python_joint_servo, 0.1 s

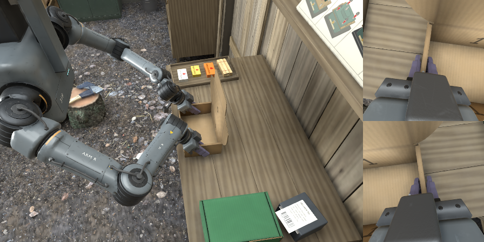R joints 58 28 -86 92 -50 -63 127, 568 -112 32, 62 -11 -77, -1 -99 13, 19. L joints 35 31 -60 97 -27 -69 84, 571 134 32, 63 8 -77, -2 -99 -12, 19. Torso joints 489. Base. Camera 434 -738 989, 4 65 -76, 99 -12 -5
right.servo_j([1.009, 0.491, -1.501, 1.610, -0.877, -1.101, 2.212])
right.gripper.move(0.019)
left.servo_j([0.607, 0.546, -1.047, 1.685, -0.468, -1.207, 1.459])
left.gripper.move(0.019)
torso.move(0.489)
base.move(0.000, 0.000, 0.000)

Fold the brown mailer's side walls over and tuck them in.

right.servo_j([1.035, 0.544, -1.550, 1.662, -0.750, -1.048, 2.196])
right.gripper.move(0.026)
left.servo_j([0.609, 0.581, -1.053, 1.714, -0.456, -1.140, 1.517])
left.gripper.move(0.026)
torso.move(0.486)
